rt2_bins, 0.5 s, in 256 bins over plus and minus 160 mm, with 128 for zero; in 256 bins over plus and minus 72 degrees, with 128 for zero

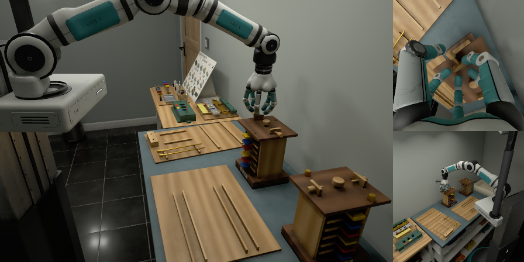R 730 255 255, 0 10 -99, 28 -96 -10, 56, tips 0 -51 146, 23 -8 147, 17 23 146, -17 23 147, -23 -7 146. Base. Camera 520 -747 647, -3 90 -44, 100 3 -1

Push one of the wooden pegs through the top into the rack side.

0 127 130 111 128 128 128 166 128 128 128 128 128 128 128 128 128 128 128 128 128 128 128 128 128 128
